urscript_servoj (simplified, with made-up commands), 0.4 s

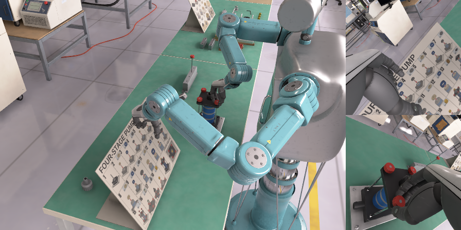R joints 101 -2 -104 117 78 -110 164, 339 -18 988, 0 0 -100, 69 -72 0, 17, tips 15 31 123, 23 63 125, 6 62 124. L joints 64 70 -37 96 88 -77 2, 506 386 1108, -5 -13 -99, -94 34 0, 44, tips 15 -6 124, 15 -87 125, 6 -44 74. Torso joints 336. Base. Camera 191 1106 1783, 24 -75 -62, -95 -30 0
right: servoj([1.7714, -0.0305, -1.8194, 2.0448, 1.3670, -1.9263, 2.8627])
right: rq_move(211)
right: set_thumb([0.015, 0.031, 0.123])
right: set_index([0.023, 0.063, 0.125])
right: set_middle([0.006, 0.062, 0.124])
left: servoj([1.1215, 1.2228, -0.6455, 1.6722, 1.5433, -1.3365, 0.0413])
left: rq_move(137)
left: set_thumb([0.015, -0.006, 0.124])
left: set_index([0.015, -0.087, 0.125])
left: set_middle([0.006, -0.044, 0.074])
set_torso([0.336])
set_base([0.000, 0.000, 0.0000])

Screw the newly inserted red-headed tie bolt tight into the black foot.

right: servoj([1.7373, -0.0275, -1.7956, 2.0474, 1.3402, -1.9610, 2.8410])
right: rq_move(203)
right: set_thumb([0.015, 0.030, 0.124])
right: set_index([0.023, 0.064, 0.125])
right: set_middle([0.006, 0.063, 0.124])
left: servoj([1.1160, 1.2242, -0.6465, 1.6719, 1.5439, -1.3313, 0.0392])
left: rq_move(138)
left: set_middle([0.006, -0.043, 0.074])
set_torso([0.338])
set_base([0.000, 0.000, 0.0002])
